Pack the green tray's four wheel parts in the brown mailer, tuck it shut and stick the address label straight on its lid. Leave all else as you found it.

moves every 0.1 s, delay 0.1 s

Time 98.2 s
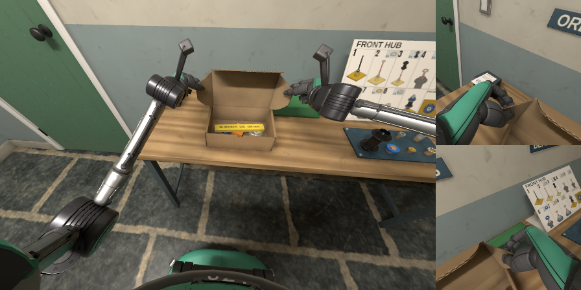C552 R554575362456558568584499555000t516540624i523553625m506553624r490541557l479540553e614539256 L484575370558558557570500429000t515460624i523447625m506447625r491460559l479460553e430591265 E505545

R483505491505518503500 L515503488505482496500e519506494
R482505492505518503500e479519522 L516504489504482496500t502484494m500508496r499499499l500499498e516502500
R482506492504517502500t500516494m499494497r499501499l500501499e476525521 L515505490504482497500e515500504
R483508490503516502500e475528518 L515507488504484498500e517501501
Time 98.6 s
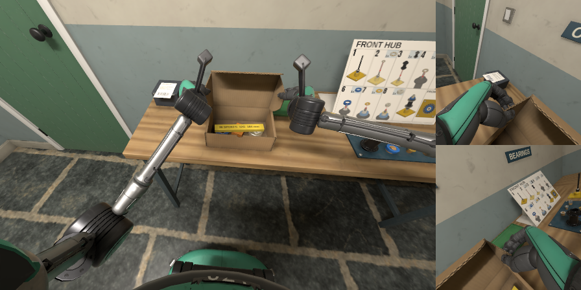C552 R549576359473551582595499532000t516539624i523554625m507552625r490542556l478541551e607546264 L488576366544551574586500449000t516461624i523447625m506448624r490458557l478458551e436593264 E505545

R484511488503514501500e476529513 L513509487504486498500m499507498r500499499
R487515485505510502500e482530504 L510513484505491497500
R490519483507506502500e489530495 L506517483506495497500
R493523481508502502500t498516494e495528488 L503521482508498497500
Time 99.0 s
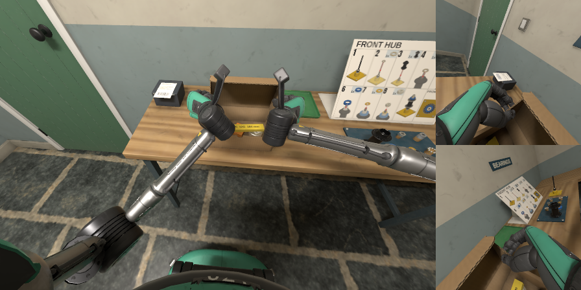C552 R545580353485544589599500516000t517540624i523555625m507553625r490543556l478542551e600557266 L491580360533544584593500463000t516461624i523446625m506448626r490458556l478458551e440595259 E505545

R495525482509500501500e498526483 L501523483509500496500
R497525484509499501500e498531477 L500523485509501496500
R498524486508498501500e496535472 L499521488508501497500
R499520489507498501500e495533471 L498518491506501498500t500483494m500507496r500499500
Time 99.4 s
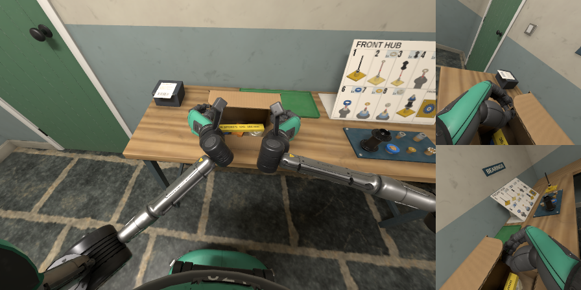C552 R545588347485531594599500516000t516540624i524555625m507553625r490543556l478542551e599569258 L490588354534531589593500464000t516461624i523447625m506448626r490458556l478458551e434598251 E505545

R501516492505499501500e495526475 L498514494505501498500
R500510495e496515485 L499508497
hold
hold
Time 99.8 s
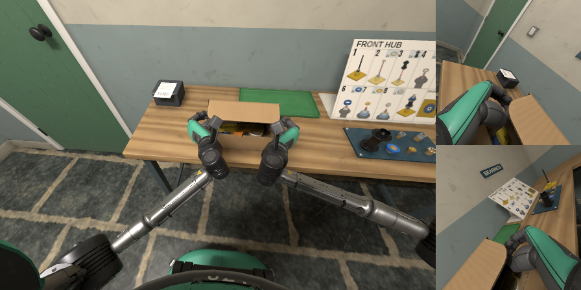C552 R545592345485525596599500516000t515540624i523554625m507553625r490543556l478542551e597576251 L489592352535526590593500464000t515461624i523447625m506448626r490457556l478458551e432599248 E505545

hold
R499502497t499512496i499493498m499494498
R499502495499499500500t499504499i500498499m500498499e500505493
R498502491499498500500t500499500i500501500m500501500e501506489
R498501487499497500500t500499500e503506487
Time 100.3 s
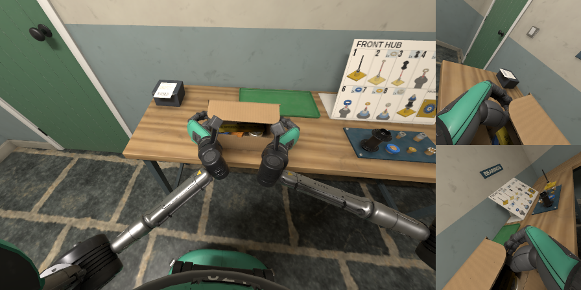C552 R545592344484525595599500516000t515539625i524555625m507554626r490543556l478542551e597578249 L489592352535526590593500464000t515461624i523447625m506448626r490457556l478458551e432599248 E505545

R499500483499497500500t500498500i499501500m500501500e506504483
R502499481499496500500t500498499i499501499m500502499e509503478
R507497481499494499500t500494500i500505500m500506499r500499502l500499501e515497474
R513496481498492499500t500489500i500511500m500512499l500500503e522491471
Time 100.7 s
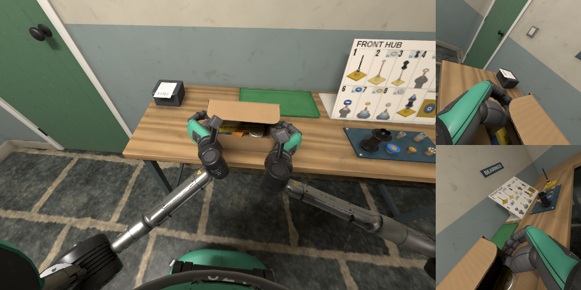C552 R545592337479527594598500521005t516537624i523558625m507557625r490543556l478542551e601578240 L489591352535525590593500463000t515461624i523447625m507447626r490457556l478458551e432599248 E505545

R518495484496490498500t500485500i500515500m500515500r500500505l500499504e527482470
R521494488495489497500t500483500i500517500m500516500r500499504l501497504e529475473
R521491494493489495500t500482500i500517500m500516500r500499506l501498505e528468481
R519490499491489493500t500484500i500515500m499514500r500499505
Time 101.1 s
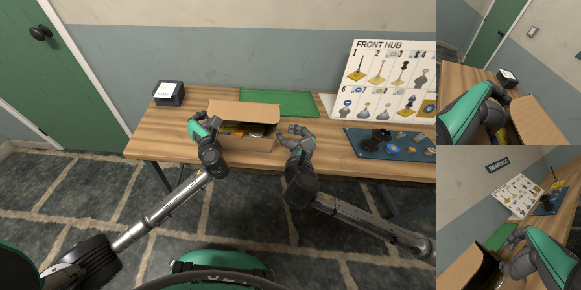C552 R552590331468533589594499535042t515519624i524576625m507576625r490541561l478539556e612569230 L489591353535525590593500463000t515461624i523447625m507447626r490457556l478458551e432599248 E505545

R515487505490490491500i500508500r500499503
R511486508490491489500r500500502l501500501
R507485511490492487500m500502500
R505485512489493486500r500500501
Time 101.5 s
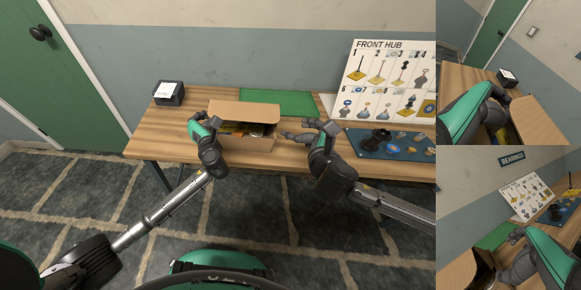C552 R557586333462550578587492548066t515506624i524587625m506587625r490540565l479539559e618558230 L489591352535525590593500463000t515461624i523447625m507447626r490457556l478458551e432599248 E505545

R504485513489493486500
R503485513489492487500
R501485513489491487500
R499484512488491488500
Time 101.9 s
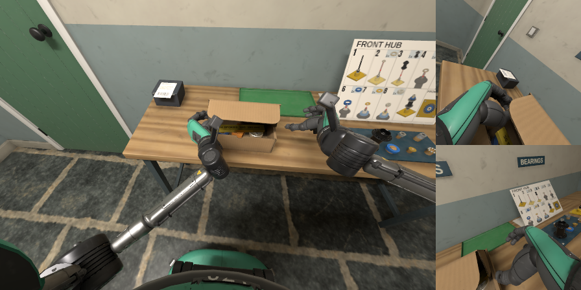C552 R558580337465568564579484559066t515506624i524587625m506588625r490540566l479539559e618554235 L489591352535525590593500463000t515461624i523447625m507447626r490457556l478458551e432599248 E505545

R497484511488490489500
R495483510488489490500
R491483508488488491500
R488483508488487492500
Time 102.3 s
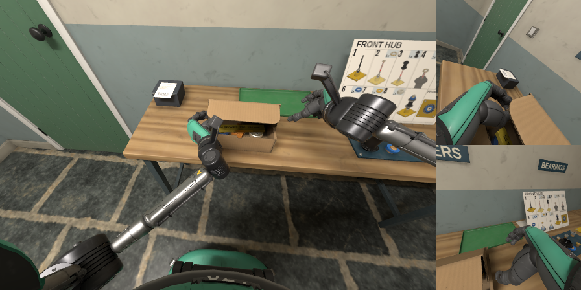C552 R557574341469583546567485573066t515506624i524587625m506588625r490540566l479539559e617553243 L489591352535525590593500463000t515461624i523447625m507447626r490457556l478458551e432599248 E505545

R484486508489487492500
R480488507489487492500
R474492507489486492500e483496532
R470494507490486491500
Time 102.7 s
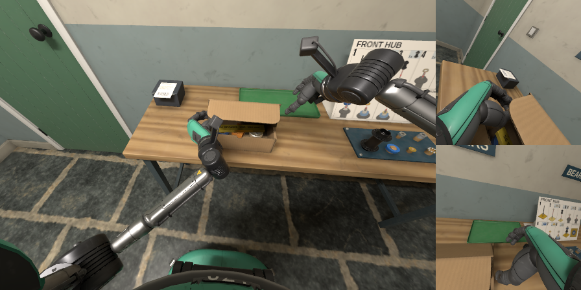C552 R550569343472592526551491586067t515506624i524587625m506588625r490540566l479539559e611552255 L489591352535525590593500463000t515461624i523447625m507447626r490457556l478458551e432599248 E505545

R466497507490486490500 Lt501483493
R462500506490487490500
R460501507491487491500e469493535
R460501507491486491500e469488532
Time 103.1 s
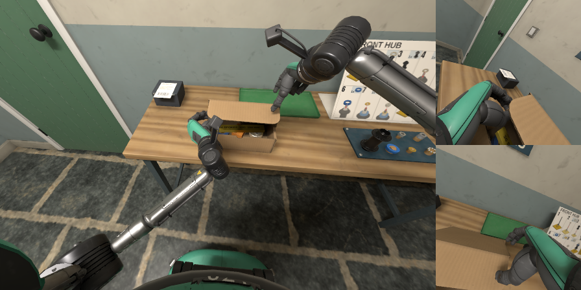C552 R536569345482598508533499595067t515506624i524587625m506588625r490540566l479539559e600550270 L489592352535526590593500463000t515461624i523447625m507447626r490457556l478458551e432599248 E505545

R463502506492487491500e470488528
R466504505493489492500
R472507503494491494500
R479509502495493495500
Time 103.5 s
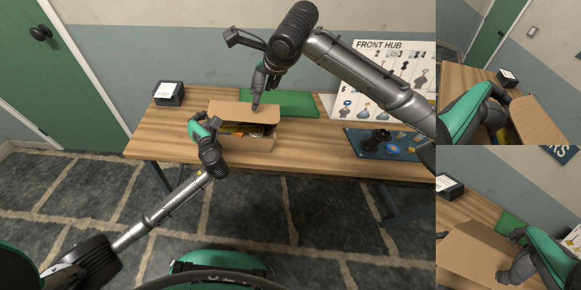C552 R522570347494600494516507598067t515506624i524587625m506588625r490540566l479539559e588547280 L489592352535526590593500463000t515461624i523447625m507447626r490457556l478458551e432599248 E505545

R487511501497495497500
R493512500499497498500 L501501500
R498512499
R500511499
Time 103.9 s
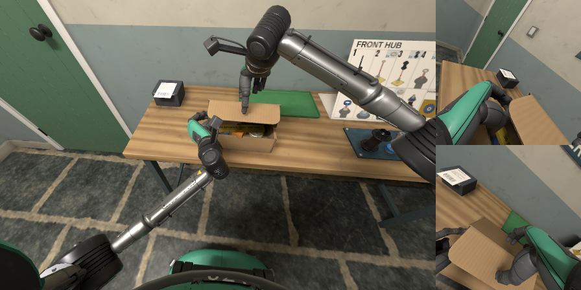C552 R517575347499599490510510599067t515506624i524587625m506588625r490540566l479539559e584548282 L489592352535526590593500463000t515461624i523447625m507447626r490457556l478458551e432599248 E505545

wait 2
R500500500
Rt499501500
Lt500487495i499506498m499506497
R500501499 L501501498500501500500t500495498i500502499m500502499
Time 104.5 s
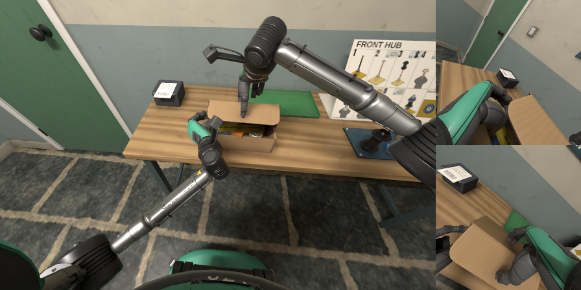C552 R517577347499599490510510599066t515506624i524587625m506588625r490540566l479539559e584548281 L489592352535526590593500463000t515461624i523447625m506447626r490457556l478458551e432599248 E505545

L500500496t500501500i500499500m500499500
R501501499501501500500 L499500492500502500500t500501500i500499500m500499500
L498498487500503500500t500502500i499499500m500499500
R500500499501501500500 L496497483500505500500t500502500i499499500m500499499
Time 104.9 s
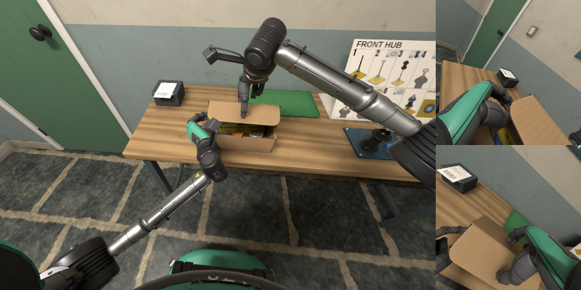C552 R517577347499600490511510599066t515506624i524587625m506588625r490540566l479539559e584549281 L489592349538526589592500461003t515463624i523444625m507445627r490457556l478458551e429599246 E505545

Rt500501500 L493497482499507501500t500505500i500495500m500494499r500501501l500501501
R499500499501501500500 L487497483498509501500t500508500i500489500m500488498r500500503
Rt501501500 L481496486498510502500t500507500i501491500m500491499r500502505l501502505e460490489
R499501498 L475495493498511503500i500496500r500501503e455484493
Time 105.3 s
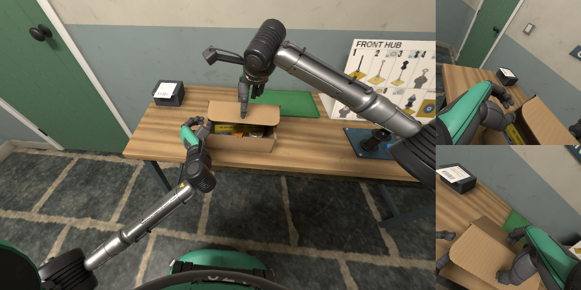C552 R517577347499600492512509599066t514507624i524587625m506588625r490540566l479539559e584549281 L484591342547528583587500451020t515470624i523435625m507434625r490458559l478460553e417597241 E505545

R500501498501501500500t501500500 L471496501498511505500r500503504l500501503e455480497
R500504499505501499500 L469497512499509508500m500501500r500502504l500500502e460478503
R500507500509500499500 L468499521500508512500
R500510501511500498500 L469501531502505515500r500500502l501500502
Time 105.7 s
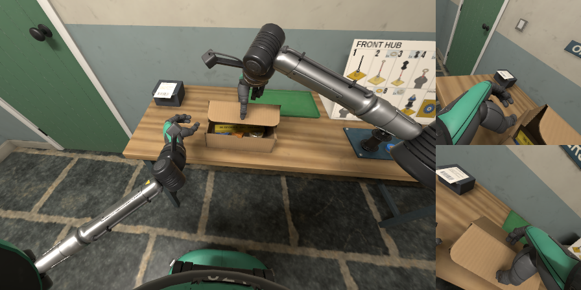C552 R517579347500600498513502599066t515507624i524587625m506588625r490540566l479539559e586550280 L473590346555535576579509439022t515471624i523435625m507435625r490461564l478461557e401588242 E505545

R501512502511500499500 L470503536504503517500
R501513504509500499500 L472503536505502518500r500499501l500500502
R501513505506500499500 L472502534506502518500r500499501l500500502e489487515
R501513506504500499500 L473502529507502519500e490487513
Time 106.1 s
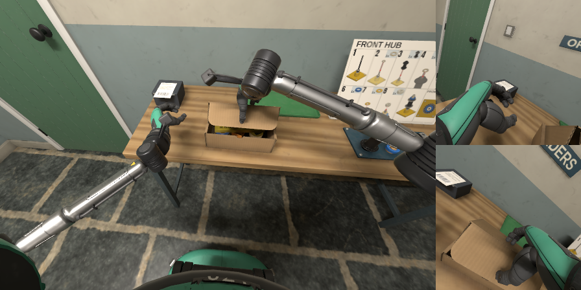C552 R517583348501599510513490599067t515506624i524587625m506588625r490540566l479539559e587553278 L461591361548543577571532438021t515471624i523435625m507435625r490460566l479461559e396583248 E505545

R501514505 L474502525507502519500e491488510
R501514504502500500500t501501501 L476501522506502519500
R501514503503500500500t501502501 L477500520506502519500
R501515501505500499500t501504501 L479500518506502519500
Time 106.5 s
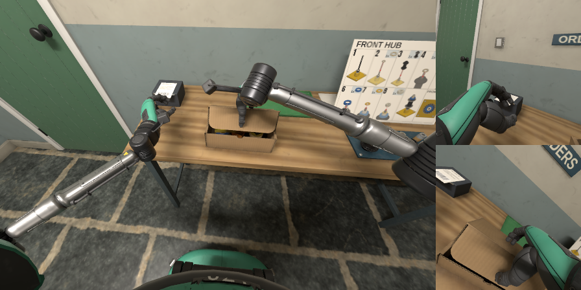C552 R517588350502599513512487598070t515502624i524587625m506588625r490540566l479539559e588555277 L450592370538547580558555440021t515471624i523435625m507435625r490460566l479461560e393578252 E505545

R501515498506500499500t500507500i500498500m500498500 L481500516507502519500
R500515496506500499500t500510500i500496500m500496500r500500498l500500499e504505495 L484501514507502518500
R500515496504500499500i500497500l500500498 L487501513506502518500
R500515497r500500497 L489501512506502519500
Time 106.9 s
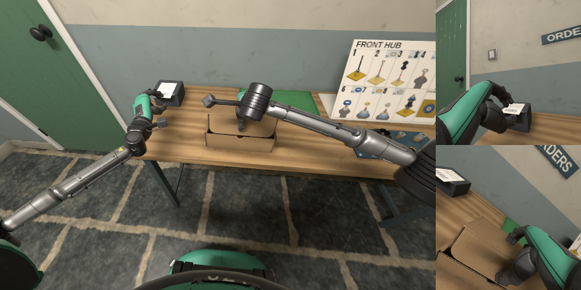C552 R517592349503598522512478597068t515504624i524587625m506588625r490540564l479539558e589557275 L443592377528548583539574445021t515471624i523435625m507435625r490460566l479461560e392576254 E505545

R501514497i500497500r500501498l500501498 L489502511506502519500e498494507
R501514498497500500500t501507500r500501498 L489502511506502519500
L489502512506502518500
Rr500500499l501500499 L491502511506502517500
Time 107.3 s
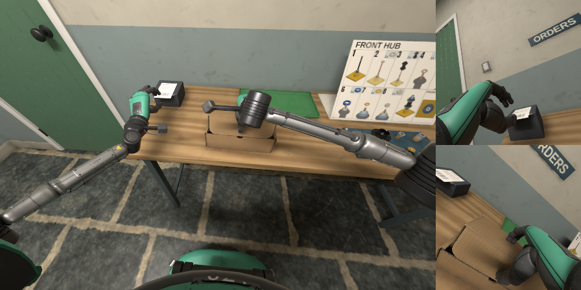C552 R517593349503597523512476596069t515506624i524589625m506590624r490541562l478540556e589558275 L439592381518546587516586451021t515471624i523435625m507435625r490460566l479461560e391574257 E505545

Rr500500498 L492502510505502516500
Rl500500498 L493502509504501513500
Rr500501498 L494501508504501511500
Rr500501498l500501498 L497501505
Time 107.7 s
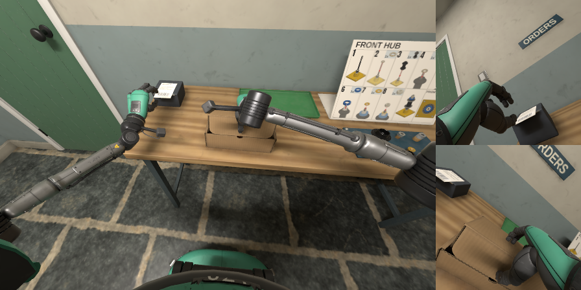C552 R517593349503597524512476596069t515506624i524589625m506590624r490541560l478540554e589558275 L436593384511543590498590457021t515471624i523435625m507435625r490460566l479461560e392574259 E505545

Rr500501498
Rm500494501
Rt500505501i500495501 L500501502
Rt500506501
R501509501498500500500r500500501
R501506502499500500500l500500501
R501502503500500500500
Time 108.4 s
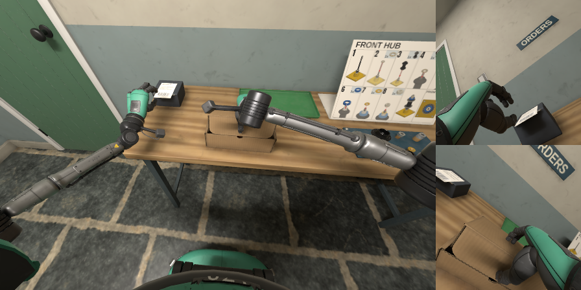C552 R517592349503597524513476596069t515506625i524589626m506590625r490542559l478541553e590558275 L435593385510542590496591458021t515471624i523435625m507435625r490460566l479461560e392573259 E505545

R501497503501500500500t501507500
R501496502i500498500m500498500l501499501
R501499502
R501503502t500507500
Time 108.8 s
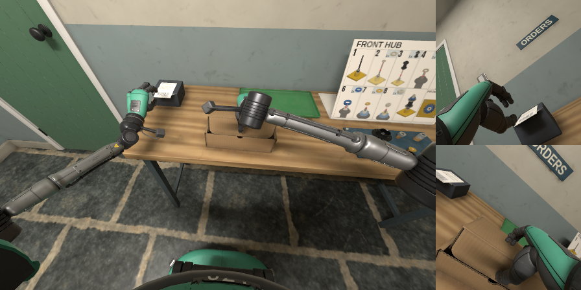C552 R517592349503597525512475596065t515506625i524586626m506586625r490542559l479540554e590558274 L435593385510542590496591458021t515471624i523435625m507435625r490460566l479461560e392573258 E505545

R500506500500500499500t500508500i500498500m500498500r500500501
R500509499
R500510498t500507500
R501509499
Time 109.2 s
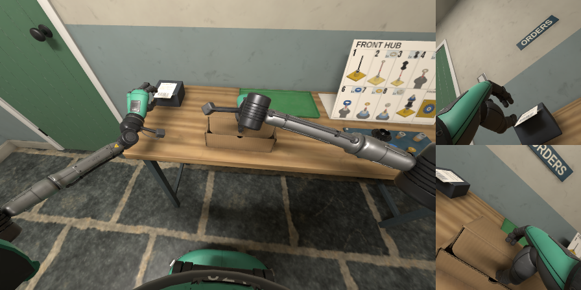C552 R517593349504597526512474596064t515507625i524586626m506586625r490542560l479540555e589559274 L435593385510542590496591458021t515471624i523435625m507435625r490460566l479461560e392573259 E505545

hold
hold
hold
R501506501494501501500t500503500m500498500
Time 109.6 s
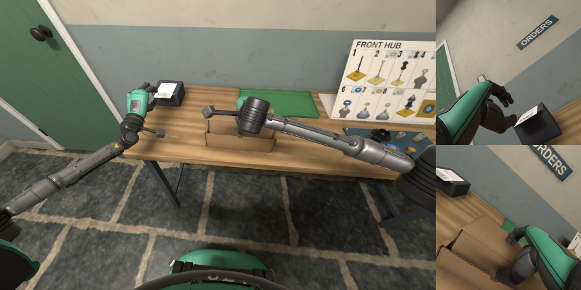C552 R517594348504596526512473596064t515507625i524586626m506587625r490542560l479540555e590559274 L435593385510542590496591458021t515471624i523435625m507435625r490460566l479461560e392573259 E505545

R500507500489501502500t501500500i500500501m500499500
R500508499487501502500t500499500i500501500m500501500
R500508497487501502500t500499500i500503500m500502500
R500508494488501501500t500498500i500504499m500503500e497497504
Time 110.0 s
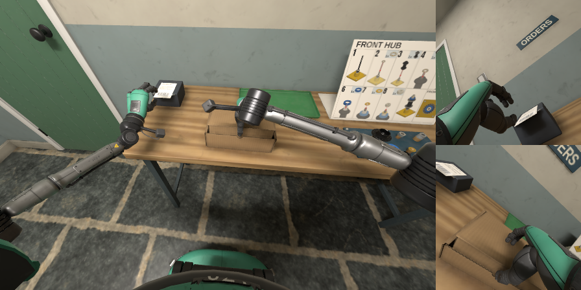C552 R517596347501599512514488598067t515505625i524587626m506588624r490542560l479540555e588559275 L435593385510542590496591458021t515471624i523435625m507435625r490460566l479461560e392573258 E505545

R499506493490500501500t500497500i500504500m500503501
R499507493493500501500t500498500m500502501
R500506494494500501500
R500507494495500501500m500497500
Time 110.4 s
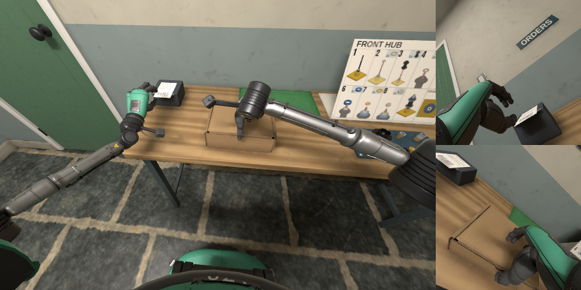C552 R516598344500600502514498599075t515503625i524591626m506595625r490542560l479540555e587558276 L435593385510542590496591458021t515471624i523435625m507435625r490460566l479461560e391573258 E505545

R499506494496500501500
R499506495497500500500i500499500m499495500
R500505496497500500500
R500505497m500495500
